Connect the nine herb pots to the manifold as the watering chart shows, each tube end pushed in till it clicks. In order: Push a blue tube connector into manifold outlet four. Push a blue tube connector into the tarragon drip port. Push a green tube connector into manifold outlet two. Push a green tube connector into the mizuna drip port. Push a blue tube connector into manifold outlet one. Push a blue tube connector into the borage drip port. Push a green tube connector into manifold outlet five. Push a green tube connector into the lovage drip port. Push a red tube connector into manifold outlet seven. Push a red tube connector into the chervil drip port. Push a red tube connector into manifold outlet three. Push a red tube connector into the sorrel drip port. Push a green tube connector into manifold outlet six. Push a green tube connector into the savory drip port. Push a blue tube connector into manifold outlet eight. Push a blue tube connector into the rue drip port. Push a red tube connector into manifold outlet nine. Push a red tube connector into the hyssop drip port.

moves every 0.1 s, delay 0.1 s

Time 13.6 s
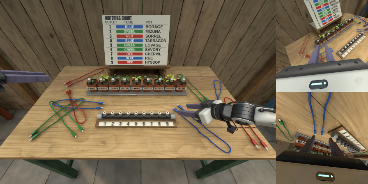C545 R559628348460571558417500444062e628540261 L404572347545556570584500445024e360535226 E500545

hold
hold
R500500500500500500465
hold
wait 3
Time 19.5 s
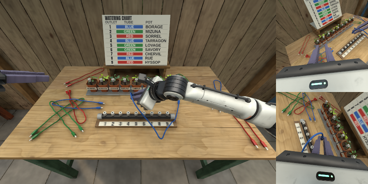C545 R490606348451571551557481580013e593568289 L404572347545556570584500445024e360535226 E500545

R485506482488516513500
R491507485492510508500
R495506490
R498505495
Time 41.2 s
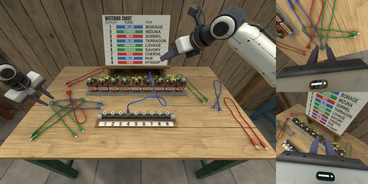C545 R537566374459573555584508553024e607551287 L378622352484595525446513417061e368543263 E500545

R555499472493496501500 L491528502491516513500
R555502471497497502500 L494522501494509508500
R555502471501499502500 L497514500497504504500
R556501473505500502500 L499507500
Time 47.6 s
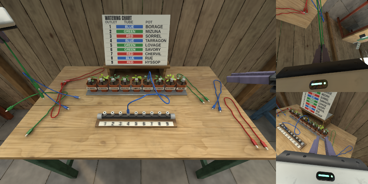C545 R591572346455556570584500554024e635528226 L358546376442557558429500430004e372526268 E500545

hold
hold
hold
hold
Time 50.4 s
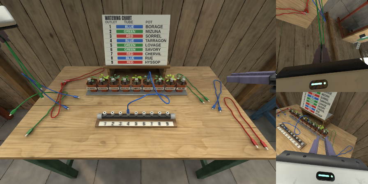C545 R591572346455556570584500554024e635528226 L362544375443558558429500430004e372525269 E500545

L532488491498500498500e507488508
L536487489498500498500
L539485488497500497500
L538484486497499497500
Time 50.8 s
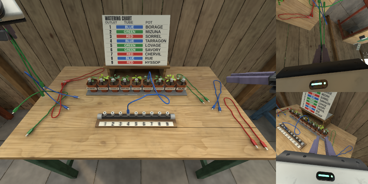C545 R591573346455556570584500554024e635528226 L380538369445562556429500430004e376521273 E500545

L536484486497499498500
L532484487497500498500
L525487489498500498500
L518491492499500498500
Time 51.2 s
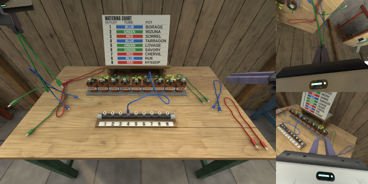C545 R591573346455556570584500554024e635528226 L392532364447565554429500429004e380516277 E500545

L510495495499500499500
L505498498
hold
hold
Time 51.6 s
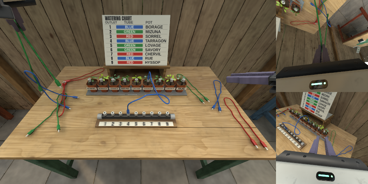C545 R591573346455556570584500554024e635528226 L395531363447566553429500429004e382515278 E500545

hold
hold
hold
hold
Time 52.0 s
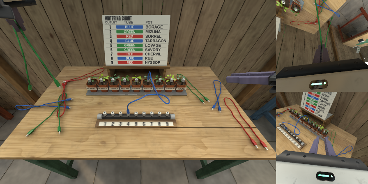C545 R591573346455556570584500554024e635528226 L395531363447566553429500429004e382515278 E500545

hold
hold
hold
hold
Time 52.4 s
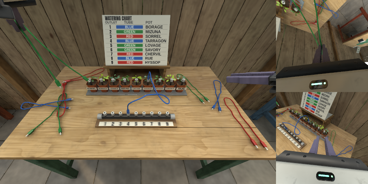C545 R591573346455556570584500554024e635528226 L395531363447566553429500429004e382515278 E500545

hold
hold
hold
hold
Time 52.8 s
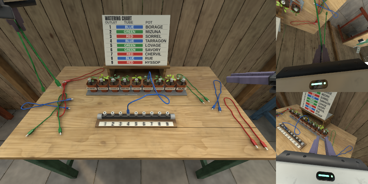C545 R591573346455556570584500554024e635528226 L395531363447566553429500429004e381515278 E500545

hold
hold
hold
hold
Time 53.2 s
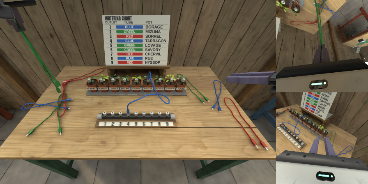C545 R591573346455556570584500554024e635528226 L395531363447566553429500429004e381515278 E500545

hold
hold
hold
hold
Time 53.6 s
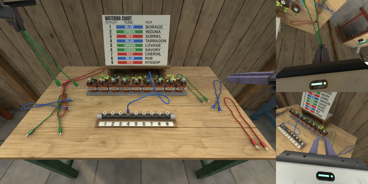C545 R591573346455556570584500554024e635528226 L395531363447566553429500429004e381515278 E500545

hold
hold
hold
hold
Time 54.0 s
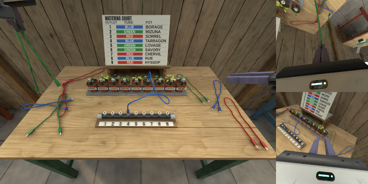C545 R591573346455556570584500554024e635528226 L395531363447566553429500429004e381515278 E500545

hold
hold
hold
hold
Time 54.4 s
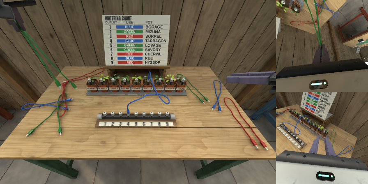C545 R591573346455556570584500554024e635528226 L395531363447566553429500429004e381515278 E500545

hold
hold
hold
hold
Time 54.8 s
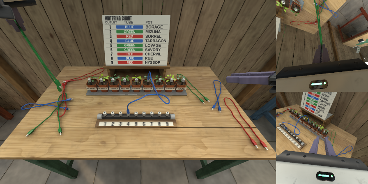C545 R591573346455556570584500554024e635528226 L395531363447566553429500429004e381515278 E500545

hold
hold
hold
hold
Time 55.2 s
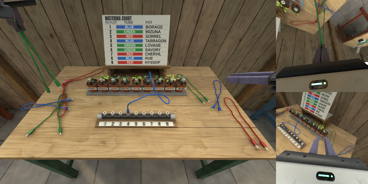C545 R591573346455556570584500554024e635528226 L395531363447566553429500429004e381515278 E500545

hold
hold
hold
hold
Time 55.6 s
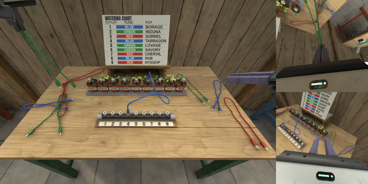C545 R591573346455556570584500554024e635528226 L395531363447566553429500429004e381515278 E500545

hold
hold
hold
hold
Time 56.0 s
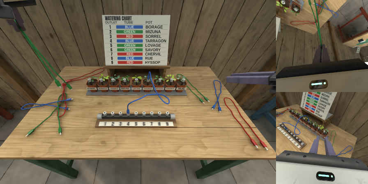C545 R591573346455556570584500554024e635528226 L395531363447566553429500429004e381515278 E500545

hold
hold
hold
hold
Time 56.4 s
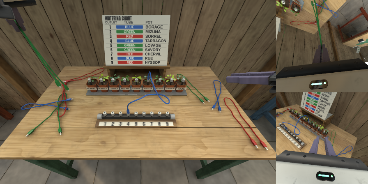C545 R591573346455556570584500554024e635528226 L395531363447566553429500429004e381515278 E500545

hold
hold
hold
hold
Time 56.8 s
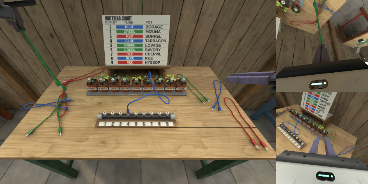C545 R591573346455556570584500554024e635528226 L395531363447566553429500429004e381515278 E500545

hold
hold
hold
hold
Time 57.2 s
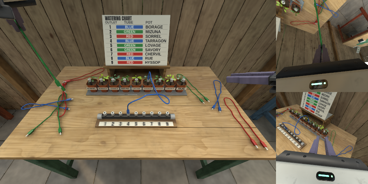C545 R591573346455556570584500554024e635528226 L395531363447566553429500429004e381515278 E500545

hold
hold
hold
hold
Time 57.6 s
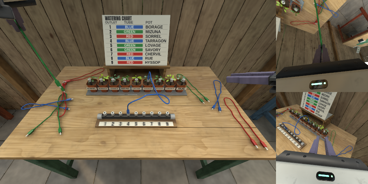C545 R591573346455556570584500554024e635528226 L395531363447566553429500429004e381515278 E500545

hold
hold
hold
hold
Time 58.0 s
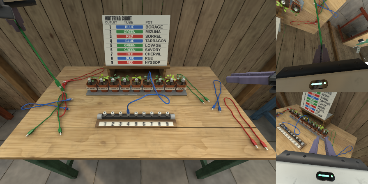C545 R591573346455556570584500554024e635528226 L395531363447566553429500429004e381515278 E500545

hold
L504500497499500499500
L510500493498499498500e503493500
L520501487497498497500e506487500
L529502481496498496500e509481500
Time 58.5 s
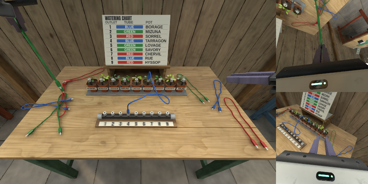C545 R591573346455556570584500554024e635528226 L399531360449569551430500428004e383512278 E500545

L537502476495497495500e512476500
L542503472494497494500e517471500
L545505472493496493500e520469500
L547505472493495493500e523469500
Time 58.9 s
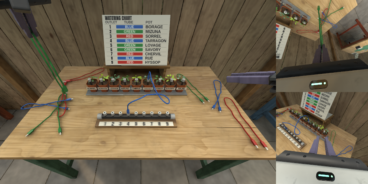C545 R591573346455556570584500554024e635528226 L417533349452577543433500425004e390500278 E500545

L548506473494495492500e527469499
L548508474494494492500e529470497
L548508476494494492500e532470496
L548508477494494493500e535471495
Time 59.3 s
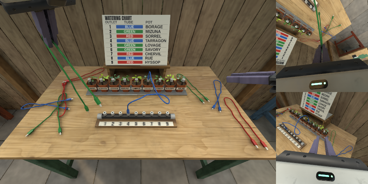C545 R591573346455556570584500554024e635528226 L438536337458585532440500420004e403486277 E500545

L549509478495493492500e534478498
L549510478495493492500e531489504
L549511479495493492500e529496509
L549513480495493492500e528499511
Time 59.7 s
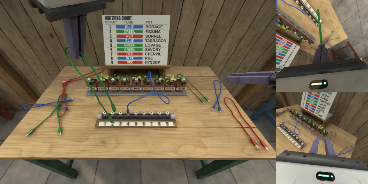C545 R591573346455556570584500554024e635528226 L460540328464591521449500414004e417480278 E500545

L549516481496492492500e527501511
L547520482496492492500e525504511
L544525484496492492500e523507511
L539532487497492492500e519510512
